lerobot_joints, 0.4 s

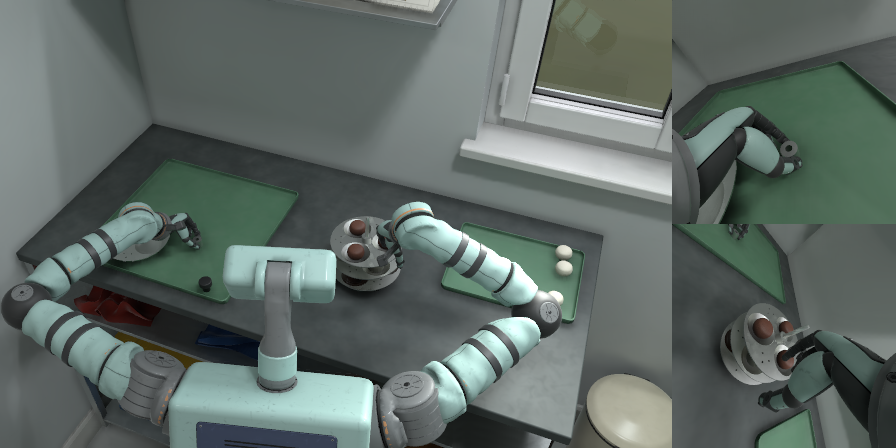R joints 98 75 -30 125 121 -115 73, 522 -174 143, 12 -14 -98, 84 55 3, 36, tips 13 6 104, 13 73 105, 6 37 62. L joints 78 95 -51 106 104 -51 66, 634 301 19, 6 -47 -88, -99 -13 0, 9, tips 13 -22 104, 13 -51 105, 5 -37 60. Torso joints 64. Base. Camera -476 -177 1155, 73 9 -68, 12 -99 0
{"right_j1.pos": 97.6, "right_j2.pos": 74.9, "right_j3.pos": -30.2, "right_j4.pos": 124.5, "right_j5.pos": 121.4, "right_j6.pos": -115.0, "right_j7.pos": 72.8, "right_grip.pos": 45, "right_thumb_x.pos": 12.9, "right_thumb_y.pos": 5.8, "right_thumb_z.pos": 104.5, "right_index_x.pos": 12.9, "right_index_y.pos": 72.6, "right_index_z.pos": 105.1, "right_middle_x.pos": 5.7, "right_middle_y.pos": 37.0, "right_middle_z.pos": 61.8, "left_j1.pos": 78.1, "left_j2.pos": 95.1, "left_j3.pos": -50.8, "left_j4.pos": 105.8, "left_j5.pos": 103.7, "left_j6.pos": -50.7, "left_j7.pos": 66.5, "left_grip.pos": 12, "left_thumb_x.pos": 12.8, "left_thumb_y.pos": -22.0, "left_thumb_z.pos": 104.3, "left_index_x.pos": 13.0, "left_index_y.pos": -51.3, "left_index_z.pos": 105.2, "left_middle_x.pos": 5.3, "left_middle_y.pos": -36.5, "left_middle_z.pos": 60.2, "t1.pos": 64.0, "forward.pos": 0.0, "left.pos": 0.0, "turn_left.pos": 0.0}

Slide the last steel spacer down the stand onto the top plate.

{"right_j1.pos": 67.7, "right_j2.pos": 88.5, "right_j3.pos": -7.2, "right_j4.pos": 120.2, "right_j5.pos": 122.5, "right_j6.pos": -100.9, "right_j7.pos": 53.6, "right_grip.pos": 46, "right_thumb_x.pos": 13.1, "right_thumb_y.pos": 5.8, "right_thumb_z.pos": 104.4, "right_index_x.pos": 13.0, "right_index_y.pos": 73.0, "right_index_z.pos": 105.8, "right_middle_x.pos": 5.7, "right_middle_y.pos": 36.9, "right_middle_z.pos": 61.7, "left_j1.pos": 79.1, "left_j2.pos": 95.3, "left_j3.pos": -50.4, "left_j4.pos": 105.8, "left_j5.pos": 104.9, "left_j6.pos": -52.3, "left_j7.pos": 66.9, "left_grip.pos": 0, "left_thumb_x.pos": 13.3, "left_thumb_y.pos": -29.0, "left_thumb_z.pos": 102.7, "left_index_x.pos": 13.9, "left_index_y.pos": -45.0, "left_index_z.pos": 103.3, "left_middle_x.pos": 5.3, "left_middle_y.pos": -36.5, "left_middle_z.pos": 55.9, "t1.pos": 64.9, "forward.pos": 0.0, "left.pos": 0.2, "turn_left.pos": 0.0}
